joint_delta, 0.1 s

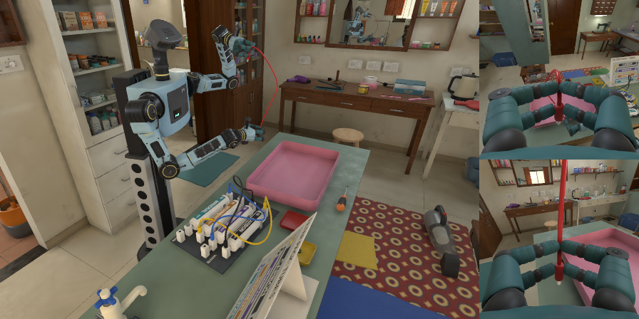R joints 7 -6 -35 104 38 -38 58, 478 165 191, 52 84 -14, 84 -53 -6, 0, tips 19 -7 110, 19 9 110, -19 12 109, -19 -12 109. L joints 68 57 0 131 82 -94 121, 415 224 561, 85 -42 -32, -44 -90 0, 0, tips 19 7 109, 19 -8 108, -19 -12 108, -19 12 109. Torso joints 710. Base. Camera 711 -1143 764, -22 84 -49, 97 25 -1

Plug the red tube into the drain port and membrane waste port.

R555550511517610438477500t500507494i500490492m500491494r500509494 L568479439471525474503500t500494495i500508494m500509494r500491494 B500500500
